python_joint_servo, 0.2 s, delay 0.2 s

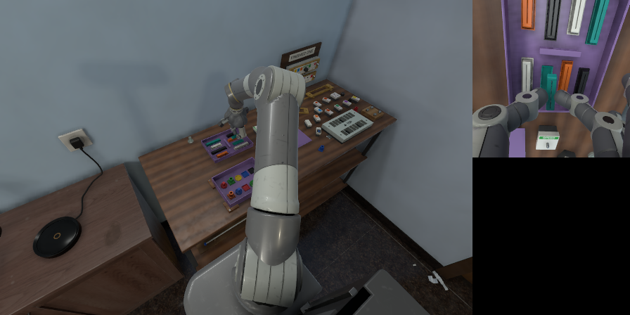R joints 42 55 24 76 -43 53 -25, 678 -335 76, 12 -9 -99, 99 2 12, 7, tips 0 -17 176, 30 100 174, 0 14 177, -30 94 176. Torso joints 818. Base. Camera 4 113 843, 54 -36 -76, -55 -83 0
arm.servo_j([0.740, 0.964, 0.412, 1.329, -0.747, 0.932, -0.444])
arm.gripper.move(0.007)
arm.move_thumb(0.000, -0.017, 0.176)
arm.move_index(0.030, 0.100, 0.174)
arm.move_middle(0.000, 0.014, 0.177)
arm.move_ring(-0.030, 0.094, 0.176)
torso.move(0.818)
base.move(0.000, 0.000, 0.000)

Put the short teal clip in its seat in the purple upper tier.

arm.servo_j([0.735, 0.982, 0.390, 1.323, -0.737, 0.912, -0.385])
arm.gripper.move(0.000)
arm.move_thumb(0.000, -0.008, 0.172)
arm.move_index(0.030, 0.100, 0.175)
arm.move_middle(0.000, 0.000, 0.172)
